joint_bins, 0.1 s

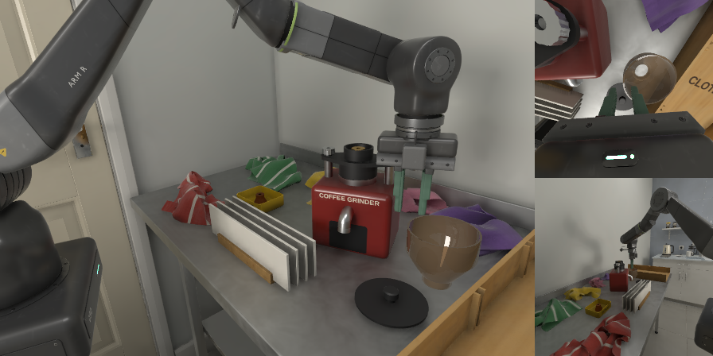R joints 9 57 53 0 70 -52, 697 -169 142, 0 0 -100, 68 -73 0, 26. Torso joints 460. Base. Camera 306 -564 396, 31 88 -35, 93 -36 -7

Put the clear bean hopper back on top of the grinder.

128 128 129 128 127 128 60 128 128 128 128
